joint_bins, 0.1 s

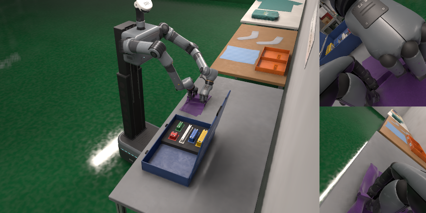R joints 104 25 -142 93 46 22 43, 493 41 39, -1 0 -100, -10 99 1, 0, tips 15 37 123, 24 52 125, 6 53 125, -14 43 57. L joints 46 36 -52 81 83 -60 -46, 593 51 38, 0 1 -100, -10 99 1, 0, tips 17 -40 123, 24 -55 126, 6 -51 124, -13 -42 57. Torso joints 744. Base. Camera 1381 -1505 1237, -50 64 -59, 80 60 -2

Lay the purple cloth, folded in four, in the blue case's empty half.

138 131 126 134 126 131 134 0 128 128 128 128 128 128 128 128 128 128 128 128 131 132 131 134 130 123 133 0 128 128 128 128 128 128 128 128 128 128 128 128 128 128 128 128
